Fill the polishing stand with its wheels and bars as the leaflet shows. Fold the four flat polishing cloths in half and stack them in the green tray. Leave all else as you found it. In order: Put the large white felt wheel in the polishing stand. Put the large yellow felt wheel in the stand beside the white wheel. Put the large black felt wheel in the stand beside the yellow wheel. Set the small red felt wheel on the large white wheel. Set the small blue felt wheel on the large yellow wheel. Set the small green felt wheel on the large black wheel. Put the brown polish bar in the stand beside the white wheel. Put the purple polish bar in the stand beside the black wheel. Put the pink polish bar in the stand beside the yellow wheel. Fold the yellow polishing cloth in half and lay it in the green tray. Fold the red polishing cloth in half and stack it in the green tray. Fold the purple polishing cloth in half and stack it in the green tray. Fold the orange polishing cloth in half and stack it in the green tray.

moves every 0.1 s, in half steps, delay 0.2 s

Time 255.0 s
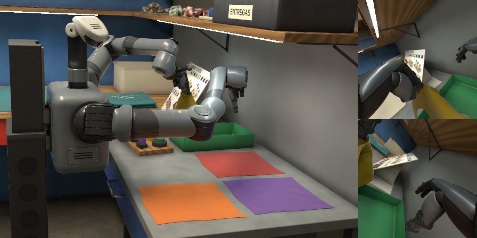C513 R561588703518590540503459591078t517499623i528593625m506594625r487540566e519581584 L511579706535588531492536407000t514456619i523454623m506441621r486457556e429541729

R508496430496506516500e506500446 L495476473502510504500e496472483
R509498429496506516500e504502448 L497480471501510506500e496474483
R509498429496506516500 L498480470501510506500
R509498429496508518500 L498482468503510504500
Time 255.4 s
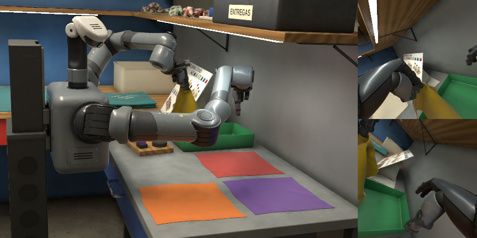C513 R563588687510593536512463592078t517499623i528594625m506594625r487540567e521581571 L510574700534589530484537409000t514456619i523454623m506441621r486457556e428536726

R507498428496508518500 L500484470503510504500e504480484
R502498430498508518500 L500488468502512504500e500476482
R498500429499508522500 L500488466502512504500e504480484
R492502433499508522500 L500490466501512506500e510488487
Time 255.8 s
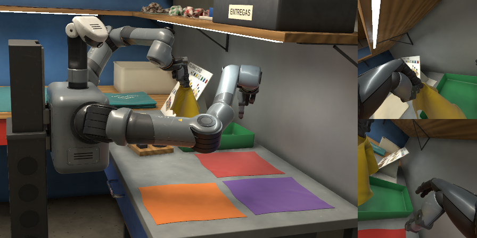C513 R564587672501594533522468592078t517499623i528594625m506594625r487540567e521582559 L510570693532590530476538411000t514455619i523453623m506441621r486457556e429531722

R489504438501510522500 L502492466501512506500e512490487
R484506446503510525500 L504494466502512504500e512490485
R482506449503510525500 L502494466502512504500e514492486
R479508453503510523500 L502494464502510504500e512490485
